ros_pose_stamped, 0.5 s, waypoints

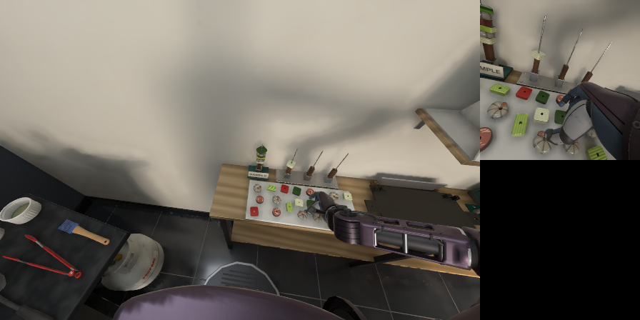R 401 -211 71, 16 31 -94, 93 -37 3, 31, tips 13 10 104, 13 69 105, 5 36 62, -8 34 55, -18 32 50. Base. Head 8 52. Camera 125 7 646, 61 9 -79, 14 -99 0
pose: {position: {x: 0.4006, y: -0.2112, z: 0.0709}, orientation: {x: -0.815, y: -0.553, z: -0.154, w: 0.085}}
gripper: {position: 0.0307}
thumb: {thumb_x: 0.0130, thumb_y: 0.0095, thumb_z: 0.1040}
index: {index_x: 0.0126, index_y: 0.0692, index_z: 0.1050}
middle: {middle_x: 0.0051, middle_y: 0.0365, middle_z: 0.0621}
ring: {ring_x: -0.0079, ring_y: 0.0340, ring_z: 0.0552}
little: {little_x: -0.0176, little_y: 0.0323, little_z: 0.0499}
base: {forward: 0.0000, left: 0.0000, turn_left: 0.000}
head: {pan: 0.140, tilt: 0.906}

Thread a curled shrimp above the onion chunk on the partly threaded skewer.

pose: {position: {x: 0.3685, y: -0.2201, z: 0.0570}, orientation: {x: -0.808, y: -0.563, z: -0.150, w: 0.089}}
gripper: {position: 0.0305}
thumb: {thumb_x: 0.0131, thumb_y: 0.0094, thumb_z: 0.1040}
index: {index_x: 0.0126, index_y: 0.0694, index_z: 0.1050}
middle: {middle_x: 0.0051, middle_y: 0.0365, middle_z: 0.0622}
little: {little_x: -0.0178, little_y: 0.0329, little_z: 0.0495}
base: {forward: -0.0002, left: -0.0001, turn_left: 0.000}
